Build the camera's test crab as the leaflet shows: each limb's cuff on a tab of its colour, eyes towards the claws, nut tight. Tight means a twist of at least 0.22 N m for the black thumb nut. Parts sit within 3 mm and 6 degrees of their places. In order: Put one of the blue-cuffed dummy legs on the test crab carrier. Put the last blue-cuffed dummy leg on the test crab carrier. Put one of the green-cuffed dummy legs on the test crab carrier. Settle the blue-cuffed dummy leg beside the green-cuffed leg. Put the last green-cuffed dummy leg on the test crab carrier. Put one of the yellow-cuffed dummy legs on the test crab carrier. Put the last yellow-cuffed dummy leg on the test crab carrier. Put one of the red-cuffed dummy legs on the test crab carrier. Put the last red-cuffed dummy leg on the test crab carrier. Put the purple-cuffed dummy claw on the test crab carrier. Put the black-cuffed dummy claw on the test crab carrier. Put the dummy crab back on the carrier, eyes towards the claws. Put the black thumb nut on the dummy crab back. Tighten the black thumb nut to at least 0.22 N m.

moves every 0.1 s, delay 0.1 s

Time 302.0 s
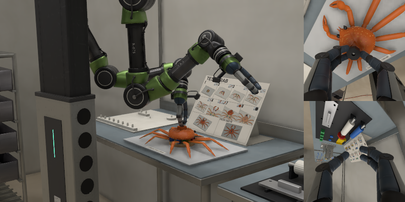C511 R584562616568571480526503597025t500479645i512520647m488521647e483573665 L528613715504599510468511406024t500521644i512480646m488480646e446564738

L499499500500474500500
L500499500500452500500
L499500500500438500500
L499499500500430500500
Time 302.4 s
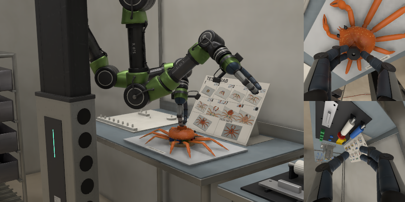C511 R584562616568571480526503597025t500479645i512520647m488521647e483573665 L528613715502599510485510402029t500523644i512478646m488477646e444565738

L499499500499427500500
L500499500499426499500
L500499500500429499500t500503502i500501501m500502501
L500499500500448498500t500495499i500505499m500505499
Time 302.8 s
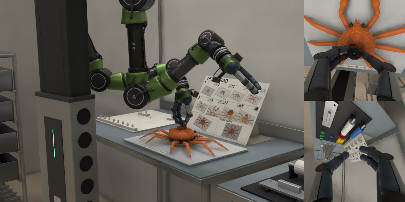C511 R584562616568571480526503597025t500479645i512520647m488521647e483573665 L528612716492599508562511422029t500524644i512478646m488478646e437568738

L499499500500470498500t500482494i500515495m500515495
Lt500469485i500524490m500523490
Lt500470485i500524490m500524490
Lt500472487m500522491
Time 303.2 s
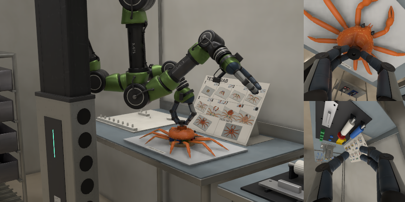C511 R584562616568571480526503597025t500479645i512520647m488521647e483573665 L528613716491600504590510458024t500522644i512481645m488481645e434569738

Lt500477491i500520493m500518494
Lt500482494i500516495m500514496
hold
Lt500483494i500515495m500513496
Lt500484494i500514495m500512495
Lt500485495i500513496m500511496
L498499501t500486496i500512496m500510497
hold
Lt500487496m500509497
Lt500486495
Lt500488496i500510497m500508497
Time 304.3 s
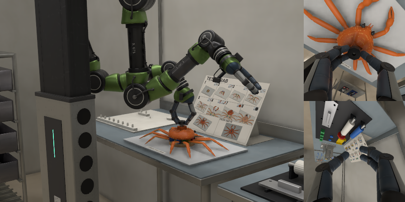C511 R584562616568571480526503597025t500479645i512520647m488521647e483573665 L528612716491600504590510458024t500523644i512481646m488482646e433569738

Lt500487496i500511497
L498499500500508500500t500485495i500513496m500510496
L498499500500521501500t500483494i500514495m500512496
L498499500500539501500m500511496
L497499500500556501500t500484494i500513495
L497499500500567500500
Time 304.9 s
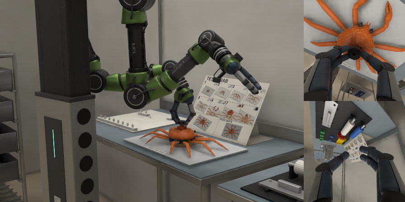C511 R584562616568571480526503597025t500479645i512520647m488521647e483573665 L528612716491599506581510442024t500522644i512481646m488482646e435569738

L497499500500573500500
L497499500499575500500
L497499500499575501500
L498499500499563501500t500491498i500507498m500505499
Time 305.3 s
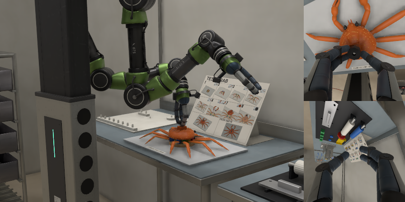C511 R584562616568571480526503597025t500479645i512520647m488521647e483573665 L528613716498599511515511402024t500522644i512481646m488482646e441566738

L498499500499541501500t500501500i500501500m500501500
L498499499499513501500t500502500i500499500m500499500
L499499499499486501500t500503500i500498500m500498500
L499499499500463500500
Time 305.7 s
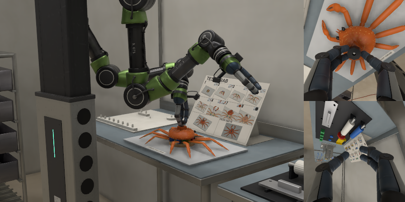C511 R584562616568571480526503597025t500479645i512520647m488521647e483573665 L528612716504599510462510408027t500524644i512480646m488481646e447564738

L499499500501445500500t500501500
L499499500501433500500m500500499
L499499500500428499500t500498500
L499499500500426499500i500499500m500499500
